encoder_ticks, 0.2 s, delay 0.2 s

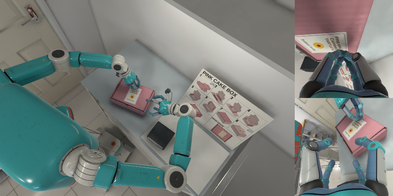R joints 30 68 -27 91 128 -78 98, 425 -304 1040, -6 84 -54, 9 -53 -84, 70, tips 0 -42 123, 41 0 123, 0 42 123, -41 0 123. L joints 80 3 -74 49 -88 57 106, 510 -144 951, 5 -47 -88, 65 68 -33, 0, tips 0 4 124, 6 0 125, 0 -6 123, -7 0 124. Torso joints 522. Base. Camera 115 -464 1886, 36 22 -91, 53 -85 0
2384,2817,1746,3088,3509,1155,3165,70,0,-42,123,41,0,123,0,42,123,-41,0,123,2963,2083,1209,2605,1044,2695,3253,0,0,4,124,6,0,125,0,-6,123,-7,0,124,522,0,0,2048

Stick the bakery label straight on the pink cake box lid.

2384,2817,1746,3087,3508,1155,3165,70,0,-41,123,42,0,123,0,42,123,-41,0,123,2934,2148,1192,2703,1026,2680,3285,0,0,-12,114,-18,0,108,0,14,110,14,0,109,522,0,0,2048
